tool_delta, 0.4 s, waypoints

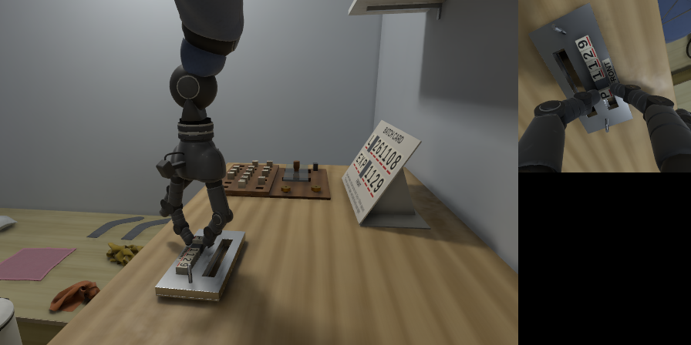R -111 274 558, -2 100 0, -82 -1 57, 63, tips 0 -18 177, 15 17 178, -15 118 160. Base. Camera 1122, 0 27 96, 100 1 0

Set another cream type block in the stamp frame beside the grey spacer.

R498501503500500500485t500504499i500492498m500500500 B500500500
